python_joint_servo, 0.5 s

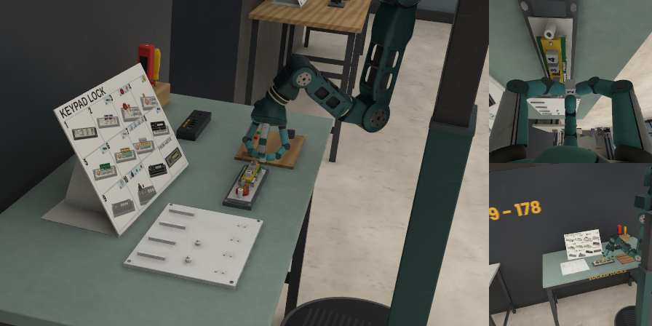R joints -45 -2 127 -18 -96 -113, 317 254 77, -6 41 -91, -92 32 20, 13, tips 0 -17 136, 14 8 137, -10 6 134. Torso joints 725. Base. Camera -101 1746 744, 27 -87 -40, -94 -33 9
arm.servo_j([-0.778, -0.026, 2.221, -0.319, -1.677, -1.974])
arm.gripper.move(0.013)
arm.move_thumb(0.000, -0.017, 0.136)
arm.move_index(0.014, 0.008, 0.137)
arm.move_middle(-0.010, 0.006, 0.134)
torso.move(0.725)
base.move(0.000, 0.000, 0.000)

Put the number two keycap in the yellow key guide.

arm.servo_j([-0.785, -0.039, 2.174, -0.316, -1.623, -1.949])
arm.gripper.move(0.000)
arm.move_thumb(0.000, -0.013, 0.134)
arm.move_index(0.010, 0.006, 0.133)
arm.move_middle(-0.011, 0.006, 0.134)
